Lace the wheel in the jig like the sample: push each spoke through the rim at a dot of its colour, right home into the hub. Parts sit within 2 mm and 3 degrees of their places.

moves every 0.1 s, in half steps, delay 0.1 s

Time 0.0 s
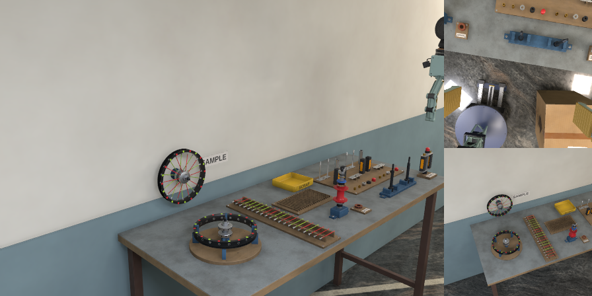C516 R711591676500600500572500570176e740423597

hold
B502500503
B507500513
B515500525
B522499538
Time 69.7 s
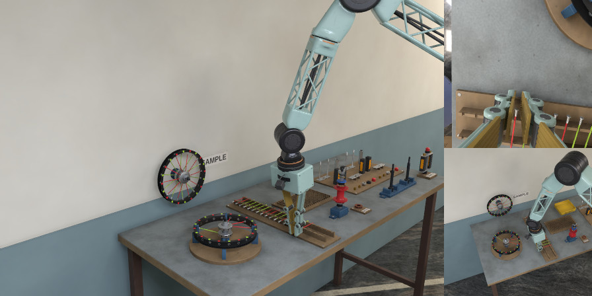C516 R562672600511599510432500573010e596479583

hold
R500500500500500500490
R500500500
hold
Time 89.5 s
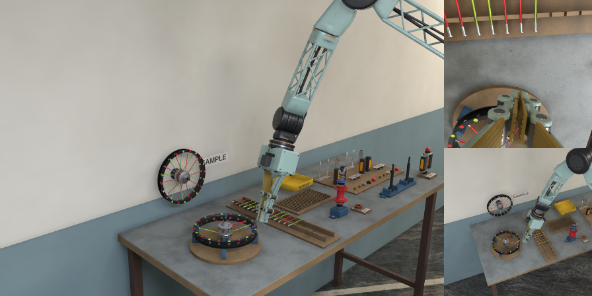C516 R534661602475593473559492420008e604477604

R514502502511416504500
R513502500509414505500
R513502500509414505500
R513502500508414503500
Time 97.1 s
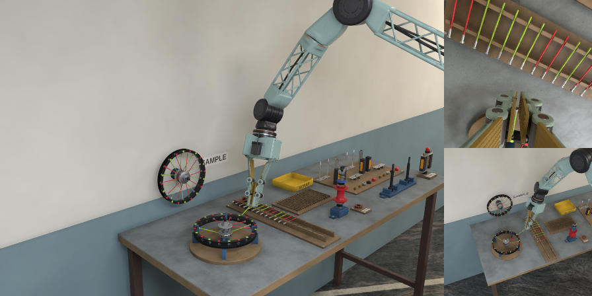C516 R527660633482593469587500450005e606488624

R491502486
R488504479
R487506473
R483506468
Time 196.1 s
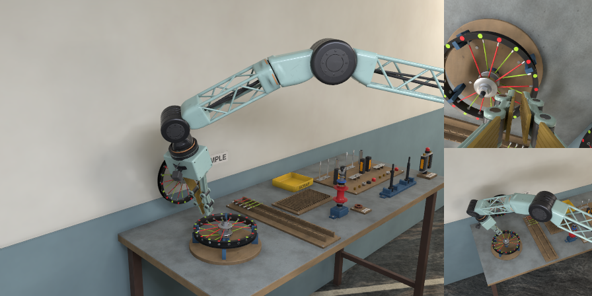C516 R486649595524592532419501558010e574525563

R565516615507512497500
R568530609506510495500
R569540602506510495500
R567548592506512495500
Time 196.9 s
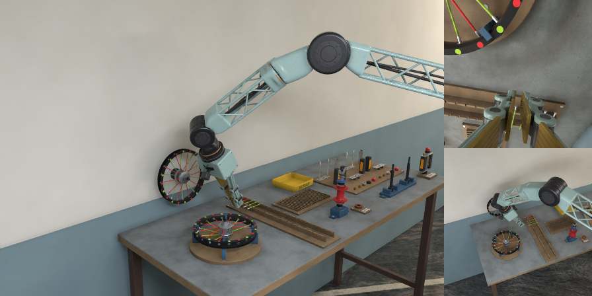C516 R512663638535588533430501571010e578523589

R519524522502502499500
R509510509
R504504503
hold
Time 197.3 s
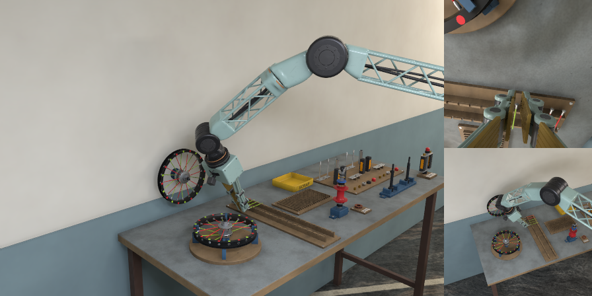C516 R517669643537587533432501573010e579525592

hold
R501510502
R501520502
R504522505
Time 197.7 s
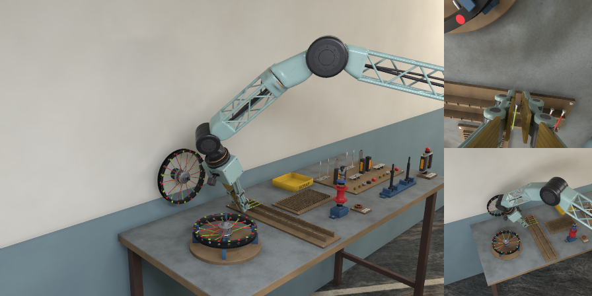C516 R517669643537587534432500573010e578525592

R506518504
R507510505
R505506506
R504502505
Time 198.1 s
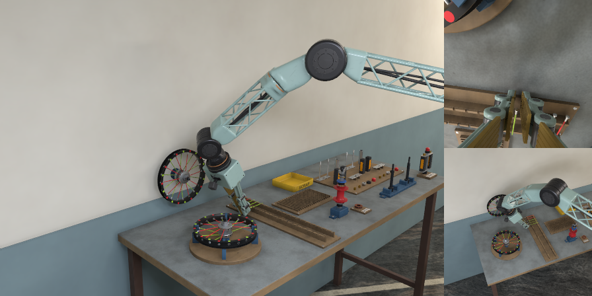C516 R519673645537587534432500573010e578528593

R504500503
hold
hold
R500500500500500500490
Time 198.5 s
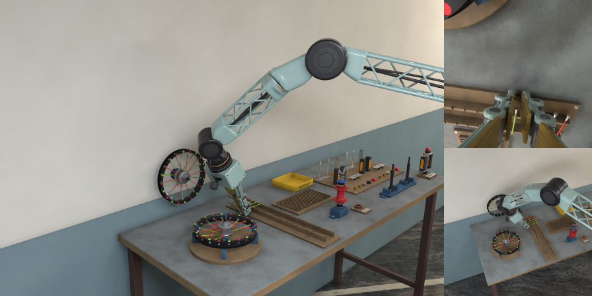C516 R519673645537587534432500573010e578527594

hold
hold
hold
hold
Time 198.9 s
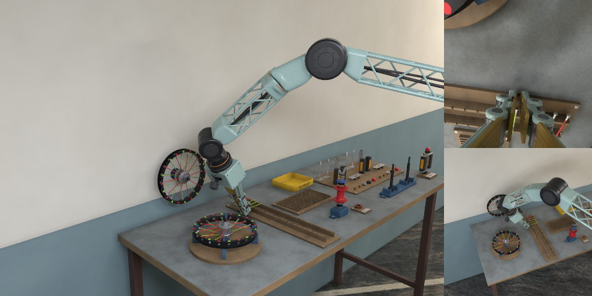C516 R519673645537587534432500573005e578527594

hold
R495498494
R487492486
R479478479
R477464471502498499500
R497462453500492500500
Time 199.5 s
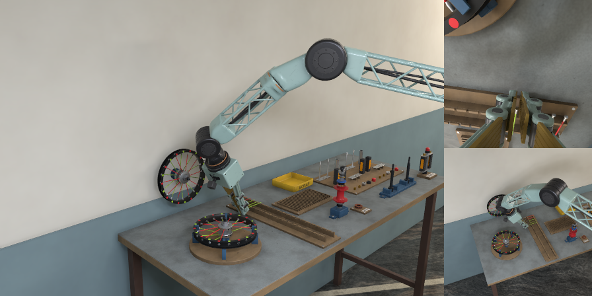C516 R517671643536587534432500573005e578527592

R522468431498486501500
R543472410496480502500
R553476399495478503500
R561480391494476501500
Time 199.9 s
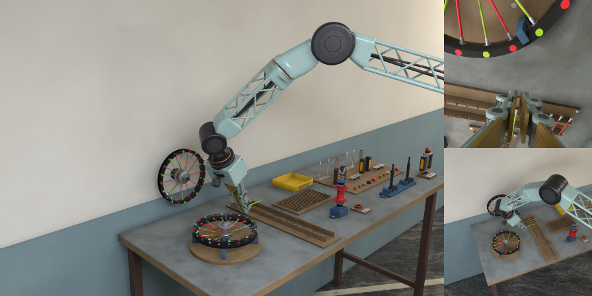C516 R520664629531587537425499566005e580512582

R562484384493476499500
R557488379492476497500
R549490376492476497500
R536494372492476497500
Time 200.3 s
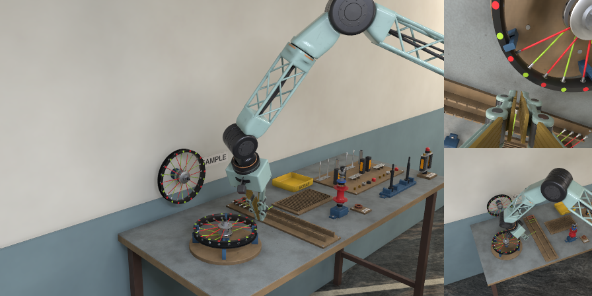C516 R533661604521589541413498549005e587492565

R521496368492478497500
R500498367492476497500
R487500367493476499500
R472502369493476499500
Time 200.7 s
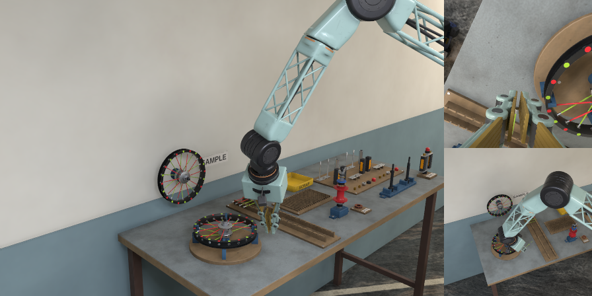C516 R538660576514590541405500531005e591484545

R463502373493474499500
R452504383494474501500
R444504394493474503500
R438504412492472502500
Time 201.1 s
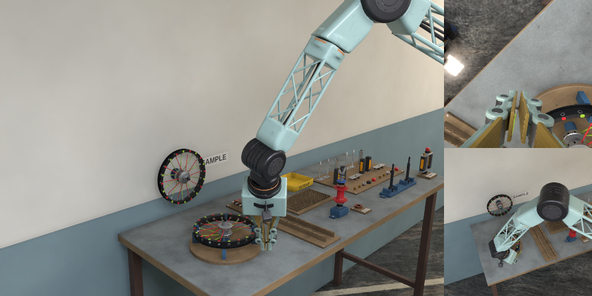C516 R531660549507591540401501513005e592486527

R431502431492472502500
R427502455493476503500
R428502479494480505500
R442502499495486504500
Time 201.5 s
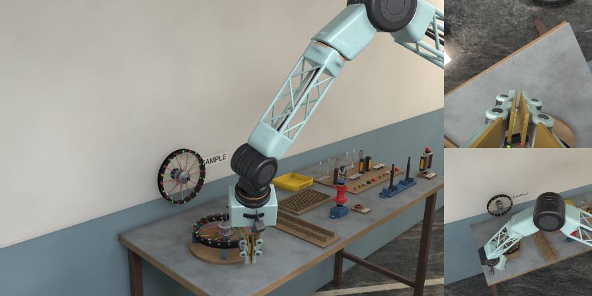C516 R517660533500593538400502494005e591491520

R458500509497492504500
R476500510
hold
hold
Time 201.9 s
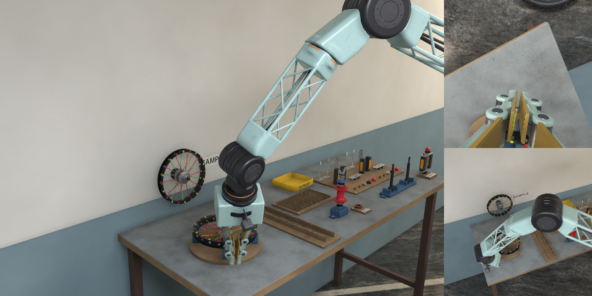C516 R508660533496593535401501487005e589494521

hold
R499502503
R499502507
R499500512
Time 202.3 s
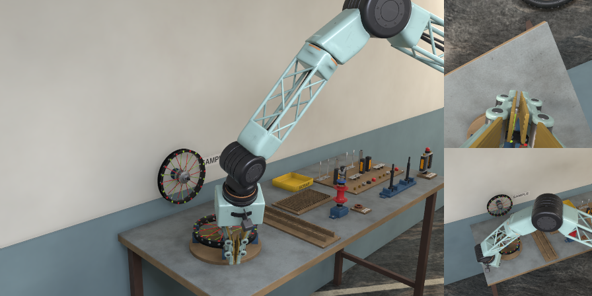C516 R507660533495593536401500487005e589494521

R498500514
R497504521
R497506530
R495506540
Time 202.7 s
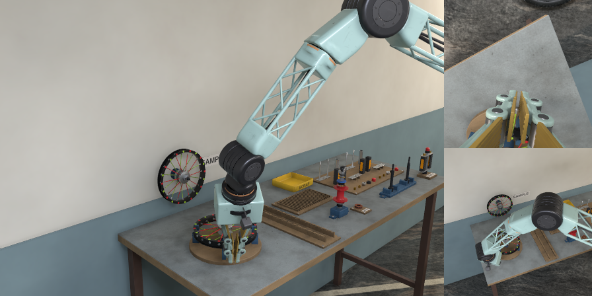C516 R507661537495593536401500487005e589494524

R495506545
R495508545
R496506542
R496504538
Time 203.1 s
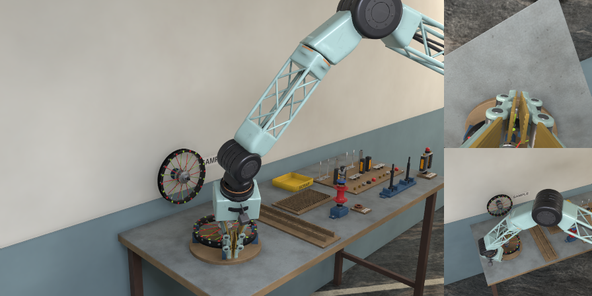C516 R506662546496593535401500487005e587495529

R495506531
R495504522
R497502517
R499500512
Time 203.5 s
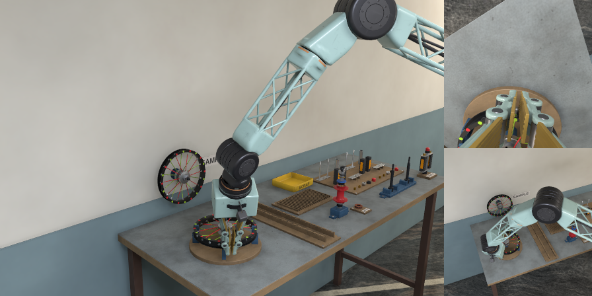C516 R505663553495593535401500487005e586496534

R499502512
R498502510
R499502507
R500500504
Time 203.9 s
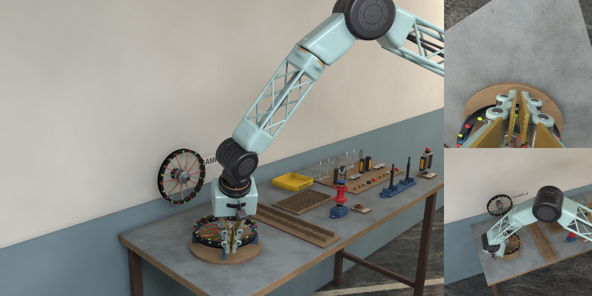C516 R505664555495593536401500487005e586496535

hold
hold
R500500500500500500510
R500500500500500500504
hold
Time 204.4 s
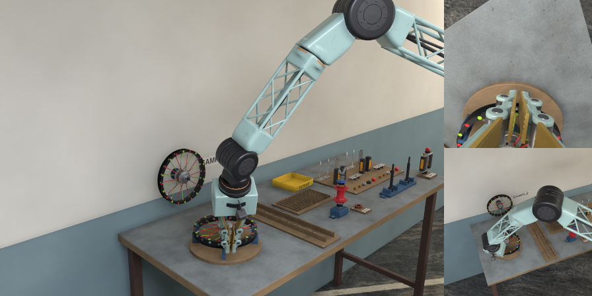C516 R505664556495593535401500487005e586496536

hold
R501500497
R501498488
R500498487
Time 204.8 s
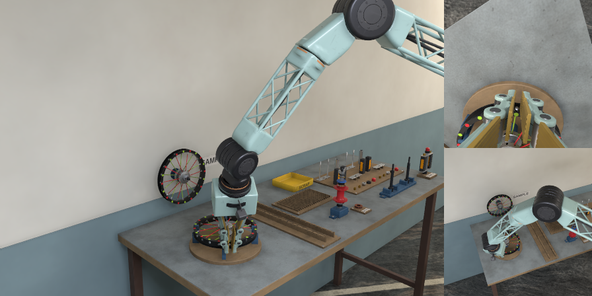C516 R505664556495593535401500487010e586496536

hold
R500500500
hold
R500500500500500500490
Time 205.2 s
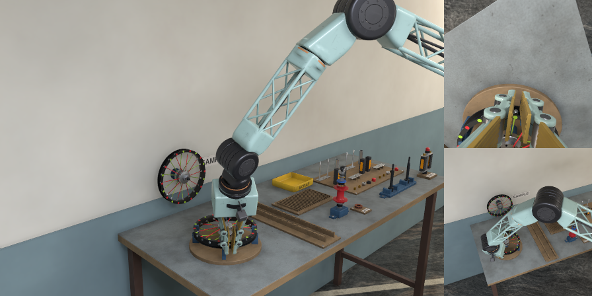C516 R505663554495593536401500487010e586496534

R500500500
hold
hold
R500500504
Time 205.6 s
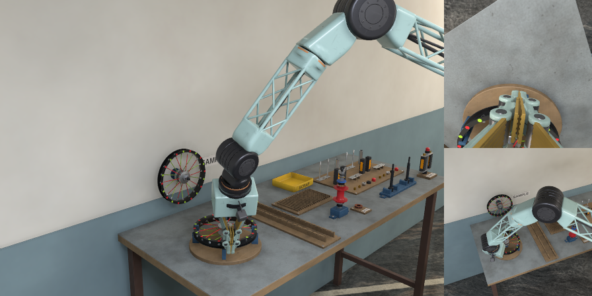C516 R505663554495593536401500487000e586496534

R498502510
R499502512
R500502509
R500500504
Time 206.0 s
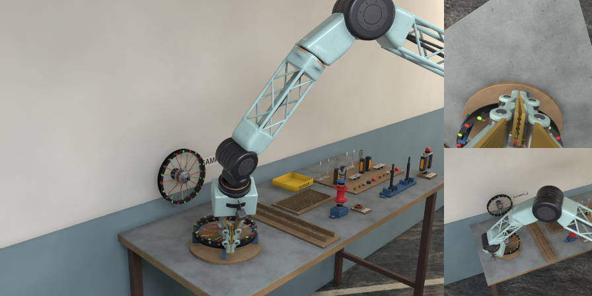C516 R505664556495593535401500487000e586496535

hold
hold
R500494491
R505484487
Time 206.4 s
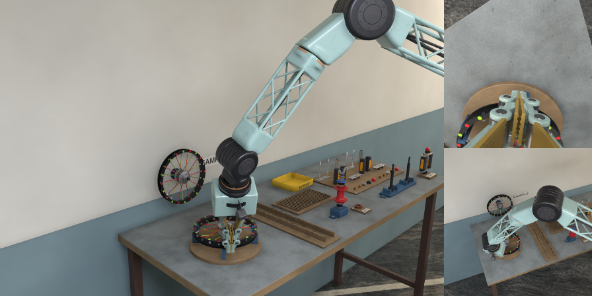C516 R505664556495593535401500487000e586496536

R517468507500504500500
R530456543502508499510
R540452578504518498500
R542454595504528498500
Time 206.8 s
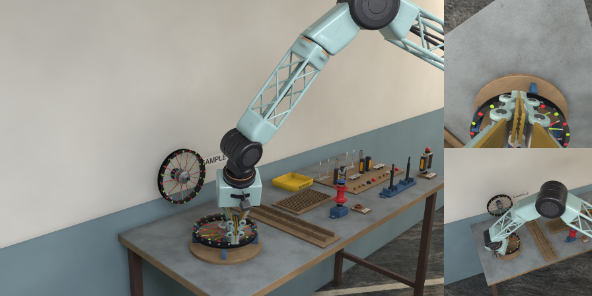C516 R509656560496593536400499491000e589490537

R538466611505534497500
R531476623507536497500
R521488632506538495500
R511498637506538495500
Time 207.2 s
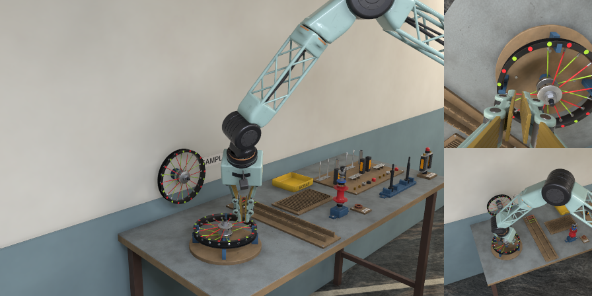C516 R517649585506592539401500516010e591484551

R503510640509538496500
R498520639509536496500
R495532631510536497500
R490542627510536497500
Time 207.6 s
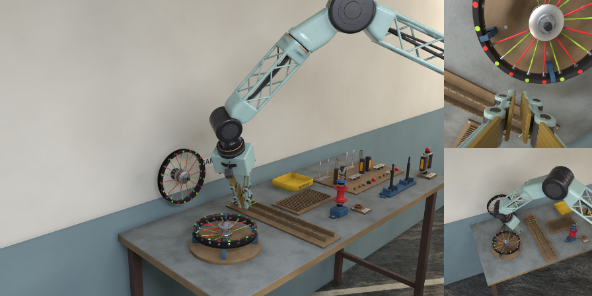C516 R517652614520590538410502543010e587493570

R489552614510536497500
R488554604510534497500
R488550586511530499500
R488546568509524500500
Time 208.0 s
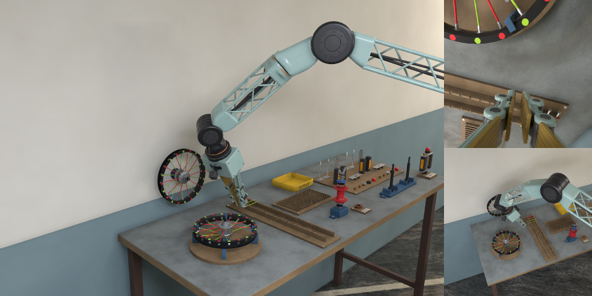C516 R515662638533588534425503566010e580515587

R492534548507514501500
R493524532505506502500
R495512513
hold
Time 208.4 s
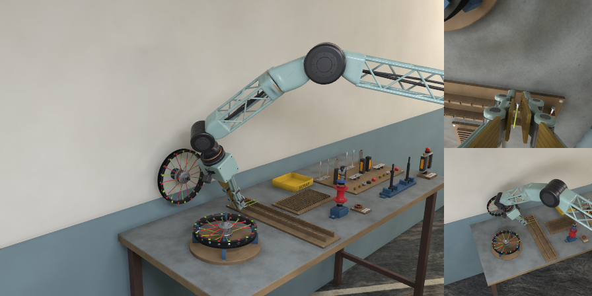C516 R513668647537587533433501574010e578530595

hold
R500500500
R500502500
R501510502
